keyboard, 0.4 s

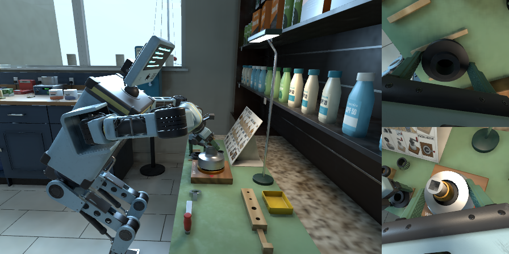R 109 394 1049, 56 76 31, 46 2 -89, 79. L 46 536 1250, -1 100 0, 80 1 -61, 92. Base. Camera 559, 0 28 96, 100 -1 0

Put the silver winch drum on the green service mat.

R> a1 r67 s1 x10 L> r18 z12
